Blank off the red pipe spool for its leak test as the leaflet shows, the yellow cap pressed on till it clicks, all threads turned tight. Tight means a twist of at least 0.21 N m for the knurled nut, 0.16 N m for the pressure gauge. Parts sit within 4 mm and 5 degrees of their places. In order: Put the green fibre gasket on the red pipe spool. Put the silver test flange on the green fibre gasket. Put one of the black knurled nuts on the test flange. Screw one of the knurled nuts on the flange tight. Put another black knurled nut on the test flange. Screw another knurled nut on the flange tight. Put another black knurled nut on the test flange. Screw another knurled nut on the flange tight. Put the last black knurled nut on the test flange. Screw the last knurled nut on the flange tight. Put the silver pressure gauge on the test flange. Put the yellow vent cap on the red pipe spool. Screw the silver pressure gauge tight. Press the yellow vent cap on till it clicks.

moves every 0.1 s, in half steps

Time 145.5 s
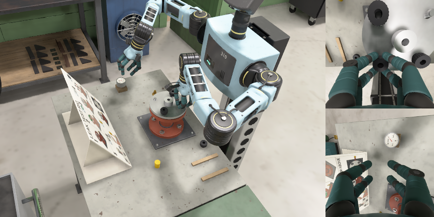C545 R472722542464593488581537545030t518477631i519523631m481524631r481476631e512671623 L537720487500600499461501592006t518512631i519490631m481489632r481511631e559675415

L504500502502652499500
L504500502502652499500t499500500
L503500501502654499500m500504498
L504500500500654500500
L504500500500654500500t499500500i500501500r500499499
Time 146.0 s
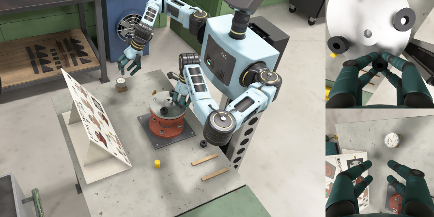C545 R472722542464593488581537545030t518477631i519523631m481524631r481476631e512671623 L537720488500600500571500571006t518511631i519489631m481490631r481509631e559675415

L504500500500652500500
L504500500500652500500
L504500500500652500500t499500501i500502500
L504500500500654500500t499499501r500499500
L504500500500654500500
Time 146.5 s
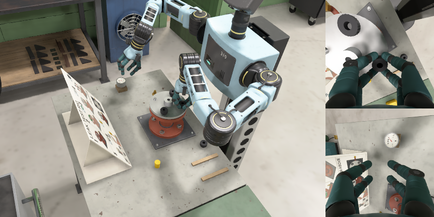C545 R472722543464593488581537545030t518477631i519523631m481524631r481476631e512671623 L537720488500600500596500472005t518510631i519489632m481490631r481509631e559676415

L504500500500654500500
L504500500500644500500r500499500
L504500500500604500500i500503499r500500499
L504500500500558500500
Lt499500499
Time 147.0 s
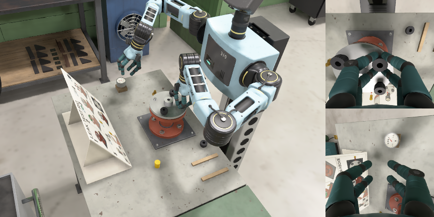C545 R472722543464593488581537545030t518477631i519523631m481524631r481476631e512671623 L537720488500600500540500408005t518510632i519489632m481490631r481510631e559676415

Li500503498
Lr500499500
hold
L505500497500496500500t499508500i500493499m500495499r500508501
L505500497500490500500t500509499i500492499m500494499r500510500
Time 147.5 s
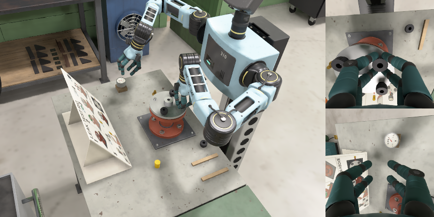C545 R472722543464593488581537545030t518477631i519523631m481524631r481476631e512671623 L537721488500600500538500407007t518512631i519489631m481489631r481511631e559676415

L503500498500460500500t500509499i500491499m500493499r500510500
L504498500500416500500t500504500i500495500m500494500r500505500
L503498501500376500500t500500501i500498501m500495500r500501500
L503498501500352500500t500498501i500500501m500498501r500498500
L502500499500344500500i500501501
